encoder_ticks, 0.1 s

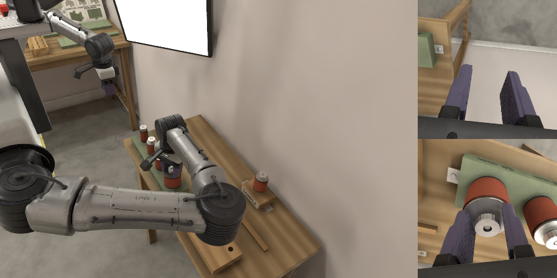R joints 83 35 -95 121 80 -85 -121, 410 -101 103, 0 0 -100, -46 89 0, 34. L joints 120 71 -122 137 94 -81 -122, 349 310 189, 0 0 -100, 7 100 0, 35. Torso joints 273. Base. Camera 131 -699 842, 42 61 -67, 85 -53 6
2989,2445,969,3427,2959,1077,675,34,3418,2860,656,3606,3116,1125,664,35,273,0,0,2048

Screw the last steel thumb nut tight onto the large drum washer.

3000,2444,955,3427,2964,1087,352,34,3418,2860,656,3606,3117,1125,664,35,273,0,0,2048
